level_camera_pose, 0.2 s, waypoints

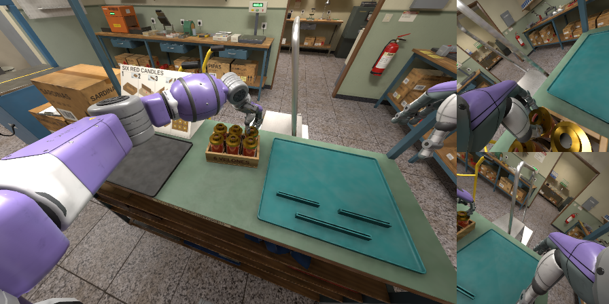R 380 202 248, 0 100 0, 33 0 94, 96, tips 15 -12 123, 21 106 124, 4 106 125, -13 107 122. L 97 385 512, 1 100 0, -68 1 -74, 28, tips 15 -23 124, 24 -67 125, 6 -66 125, -10 -43 56. Base. Camera 509, 0 72 70, 100 0 0
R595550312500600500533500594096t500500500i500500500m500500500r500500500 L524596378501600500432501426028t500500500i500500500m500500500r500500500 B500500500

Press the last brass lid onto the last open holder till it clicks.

L524597378501600500432501426014t501483496i499509498m500508497r500501500
